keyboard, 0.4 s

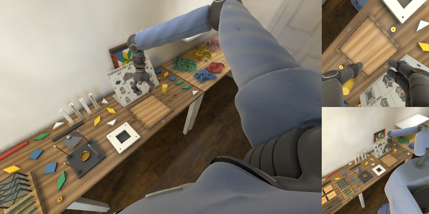R -128 692 721, 1 100 -1, -100 1 7, 65, tips 0 -44 176, 15 43 178, -15 43 178. Base. Camera 885, 0 77 64, 100 0 0

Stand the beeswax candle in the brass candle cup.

> d72 f15 w84 e8
